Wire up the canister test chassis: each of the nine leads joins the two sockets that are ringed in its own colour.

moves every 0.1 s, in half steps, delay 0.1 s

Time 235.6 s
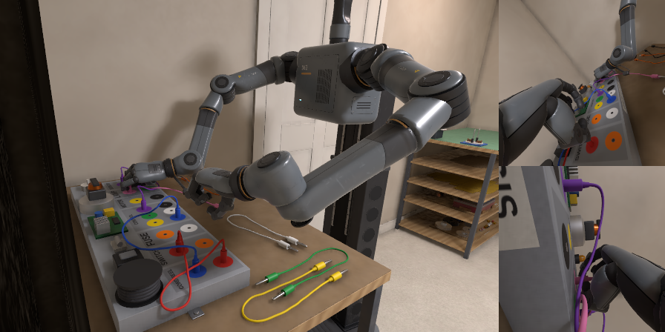C516 R400587480421556525448460425000t511538605i525557609m506545563r486544557e471511552 L475568402458587528571550451009t517472607i526436609m506456575r487460567e588507398

hold
hold
R501500498
R501494498
R501494498t509516492i499483489
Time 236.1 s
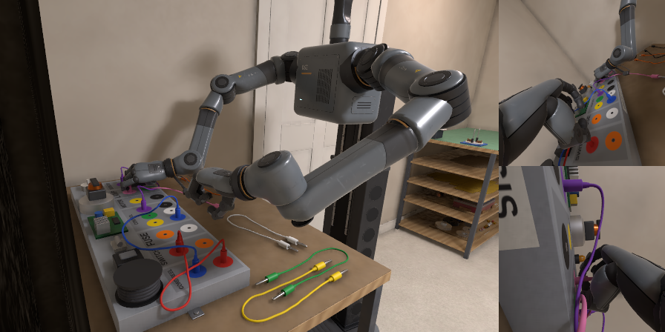C516 R400587480421555525448460424000t511538606i525557609m506545563r486544557e471511552 L475567402458587528571550451009t517472607i526436609m506456575r487460567e588507398

hold
hold
Rt508514493i499485490m500500501r500499500 L488500528500506500500
Rt507506497i500494495m500499505r500498503 L472500558500514500500
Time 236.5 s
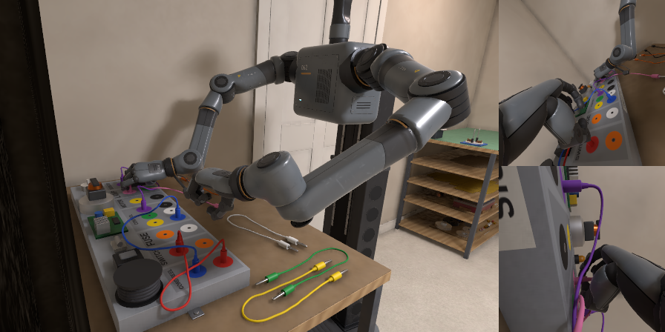C516 R400587480421556525448461424000t511537606i525557609m506545563r486544557e471511552 L475568402459587528571550451009t517472607i526436609m506456575r487460567e588507398

R500494500t505495501i501504499m500501508r500497507 L463500576501520498500
R503492499t504492502i501508500m500499509r500499507 L462498577501520498500
R514482497t505492501i501508500m500499507r500500506 L464498574500518500500
R528470493t504494500m500499505r500500504 L468500563500514500500
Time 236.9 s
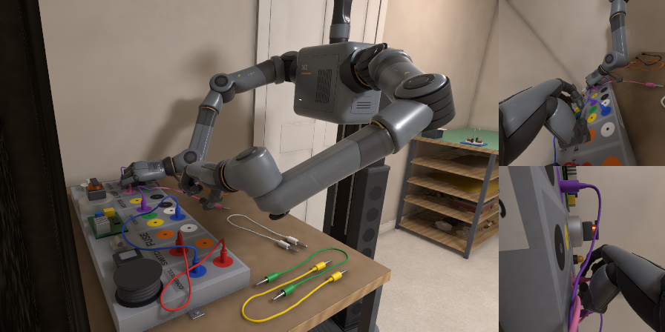C516 R400586480421555525448460424001t514534607i525558608m506545569r487541562e470510553 L470568414462587533566550444009t517472607i526436609m506456575r487460567e580508399

R539456491494498494500t502498500i500501500r500499502 L481500538
R546452491486498489500e484456530
R548452494478498482500t499501500e484456537
R553458498475496475500e487460548
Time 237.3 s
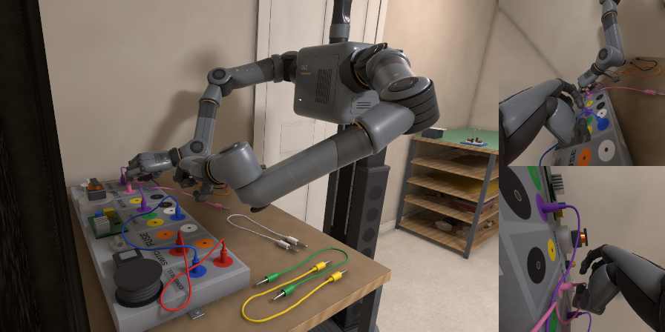C516 R407578478423560521447459426009t518528608i526564609m506544575r487540567e468503557 L464568425465587536561550438009t517472607i526436609m506456575r487460567e575510400

R556466501475496473500e490468550
R555476506476496474500e494476548
R535488505487496483500
hold
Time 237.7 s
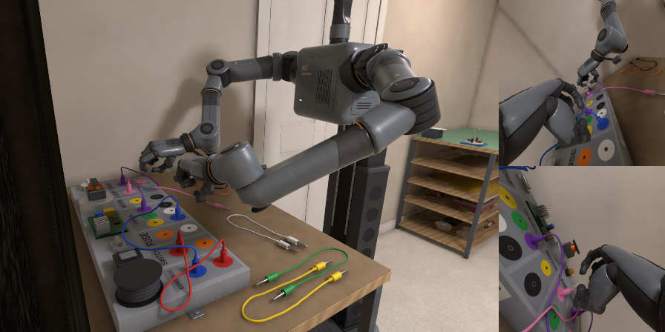C516 R420571477435576506442455432009t517529608i526564609m506544575r487540567e466496567 L465568425465587536561550438009t517472607i526436609m506456575r487460567e576510400

hold
R501502498
hold
Re505530519
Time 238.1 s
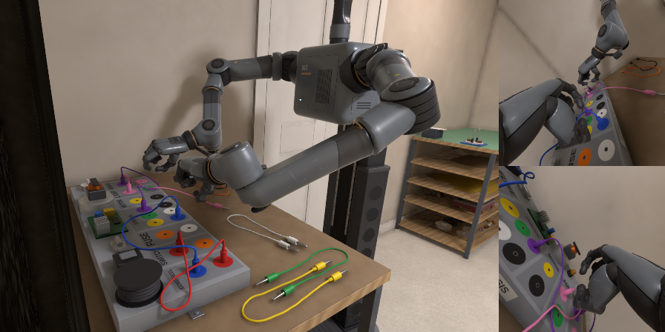C516 R421570477437578505441456432009t517529608i526564609m506544575r487540567e466495568 L464568425465587536561550438009t517472607i526436609m506456575r487460567e575510400

R500500500498500499500e511562535
R499500502e518578539
R497498501499500502500e522574533
Re527574528
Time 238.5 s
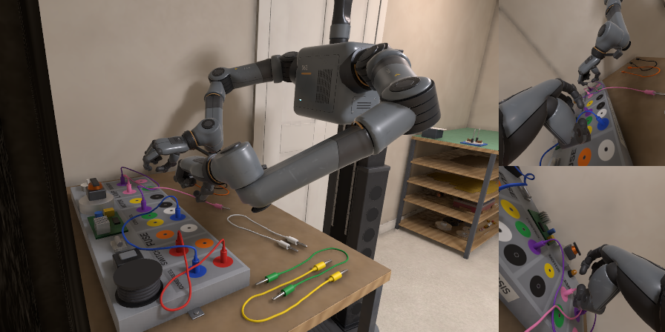C516 R422571477438578504441456432009t517529608i526564609m506544575r487540567e468506574 L465567425465587536561550438009t517472607i526436609m506456575r487460567e576510400

R500498500499500502500e530574523
R500498500e535574519
Re541576514
Re545574507
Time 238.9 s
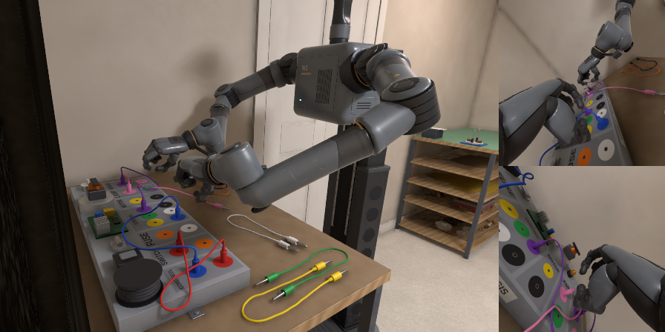C516 R421571477437578505441456432009t517529608i526564609m506544575r487540567e474522579 L465568425465587536561550438009t517472607i526436609m506456575r487460567e576510400

R500500500e550572503
R498498499e554570496
R500498500499500502500e560568490
Re563564485
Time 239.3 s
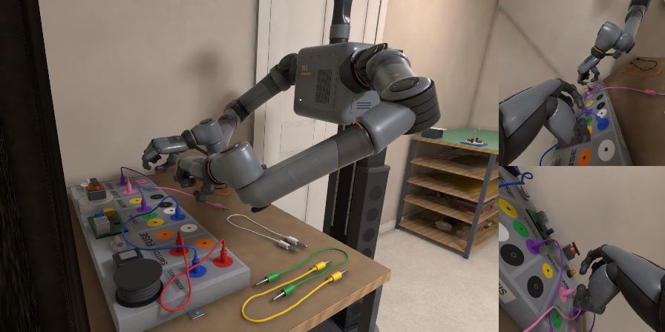C516 R421571477438578505441456432009t517529608i526564609m506544575r487540567e485537580 L464567425465587536561550438009t517472607i526436609m506456575r487460567e576510400

R499500502e546544486
hold
hold
hold
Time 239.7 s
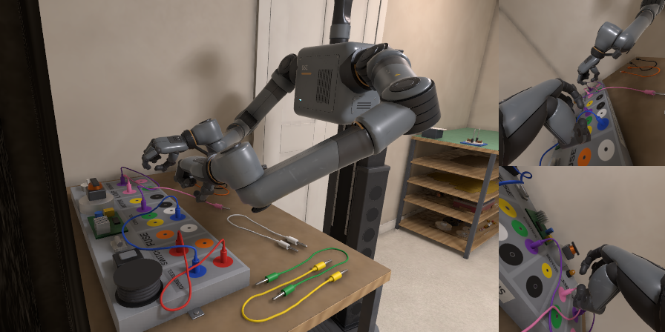C516 R421571477437578504441456432009t517529608i526564609m506544575r487540567e494546577 L465568425465587536561550438009t517472607i526436609m506456575r487460567e575510400

R527498502491498488500
R555496506481496474500
R567494509478496470500
R567494509479496469500
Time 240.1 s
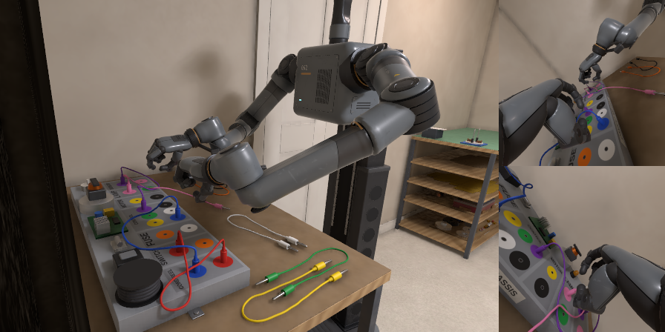C516 R427571477445583498438457434009t517529608i526564609m506544575r487540567e496548580 L464568424465587536561550438009t517472607i526436609m506456575r487460567e575510400

R564496507483494466500
R565498505484494464500
R565500505487494464500e513502525
R565504505489494465500e511500523
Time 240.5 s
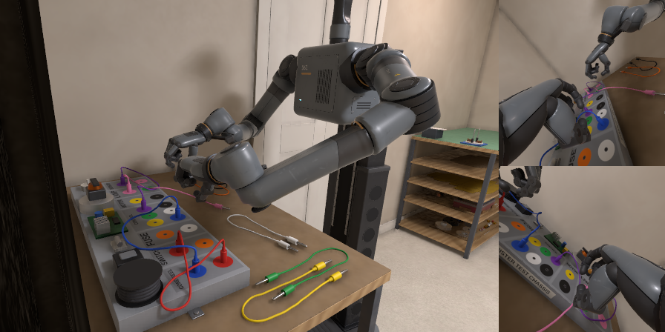C516 R440570478463592485432463437009t517529608i526564609m506544575r487540567e502550586 L465567425465587536561550438009t517472607i526436609m506456575r487460567e575510400

R564512507491494464500
R561522504493496463500
R553532505495496462500
R547540503498494461500
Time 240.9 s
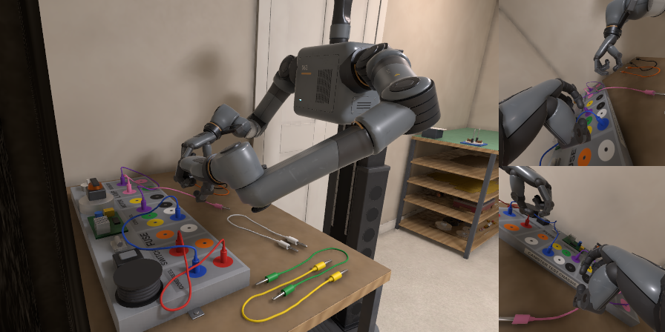C516 R457573479492597476425478437009t517529608i526564609m506544575r487540567e505551591 L465567425465587536561550438009t517472607i526436609m506456575r487460567e575510400

R540550504500494462500
R531556503501494463500
R524560503503494464500
R520556503503496469500
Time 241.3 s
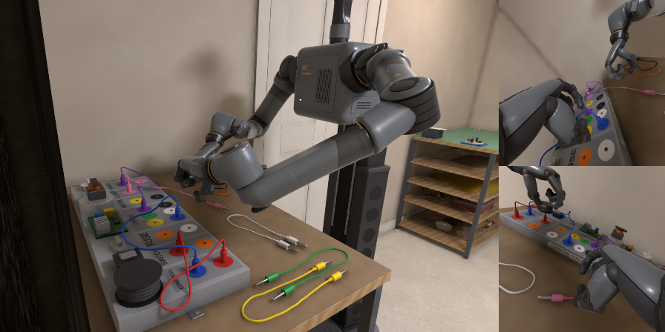C516 R467584479520595475425499434009t517529608i526564609m506544575r487540567e507551592 L465568425465587536561550438009t517472607i526436609m506456575r487460567e575510400

R513540501503498480500
R506520501
R503506502
hold
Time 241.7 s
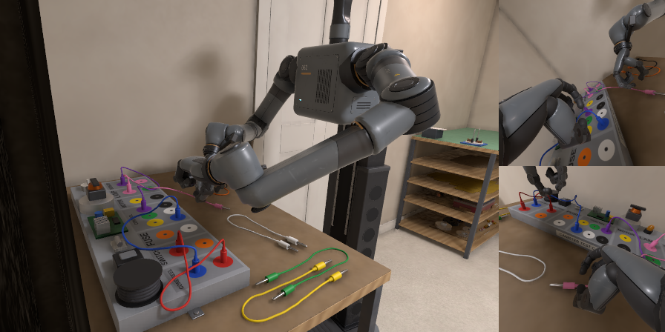C516 R470592480535591477427511433009t517529608i526564609m506544575r487540567e506551591 L464568425465587536561550438009t517472607i526436609m506456575r487460567e575510400

hold
hold
R507514493
R515528488
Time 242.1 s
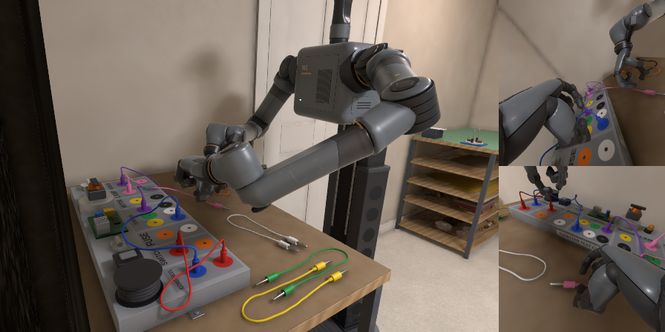C516 R470592480535591477427511433009t517529608i526564609m506544575r487540567e507551591 L464568425465587536561550438009t517472607i526436609m506456575r487460567e575510400

R516532489500498500500
R511530493
R506526494
R504522498
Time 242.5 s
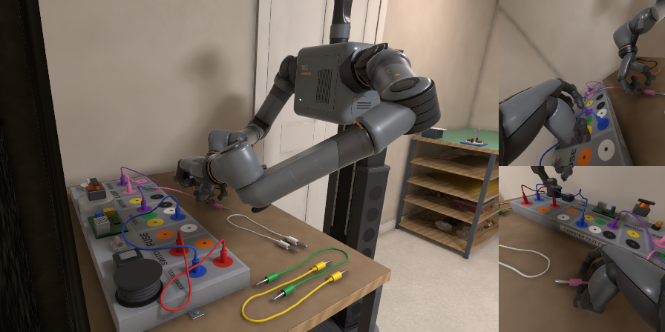C516 R473599478535591478427511432009t517529608i526564609m506544575r487540567e509553589 L465568425465587536561550438009t517472607i526436609m506456575r487460567e575510400

R502518501
R500516500
R500510500
hold
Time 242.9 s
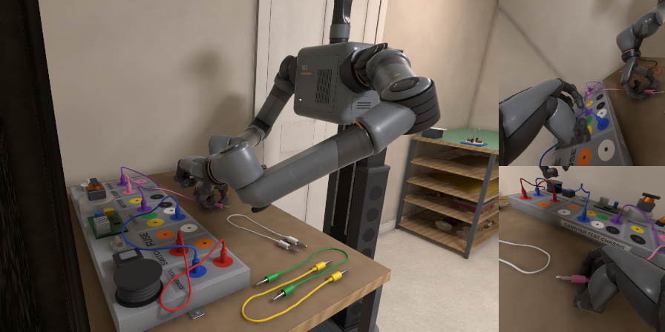C516 R473603477535591477427511432008t517529608i525564609m506544575r487540567e510554588 L464568425465587536561550438009t517472607i526436609m506456575r487460567e575510400

hold
Rt500501500i500498500
Rt500504500i500496500
hold
Ri500496501
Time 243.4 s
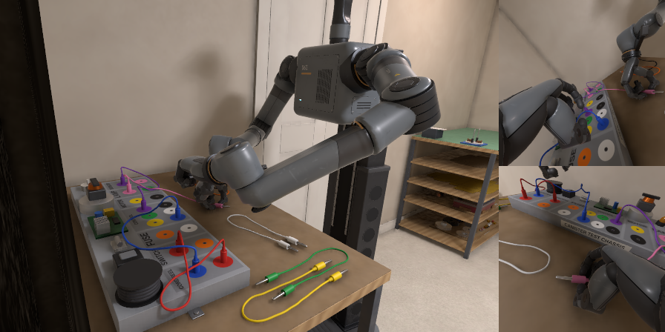C516 R473603477535591477427511432005t518530607i525561608m506544575r487540567e510554588 L465568425465587536561550438009t517472607i526436609m506456575r487460567e575510400

Ri500496501
Ri500500501
Rt500505498i499494497m500500499r500500499
Rt501512495i499488493m500500497r500500497
